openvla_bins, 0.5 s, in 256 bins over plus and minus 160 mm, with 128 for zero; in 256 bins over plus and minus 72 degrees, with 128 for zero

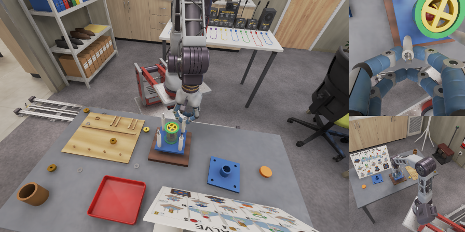R 48 5 648, -4 67 74, -95 -24 18, 9, tips 19 -11 147, 18 14 146, -18 5 144, -18 -6 143. Base. Camera 1422, 4 -68 -73

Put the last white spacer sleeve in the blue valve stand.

128 132 132 128 128 128 28 128 115 134 129 146 136 128 140 133 128 117 133 128 128 128
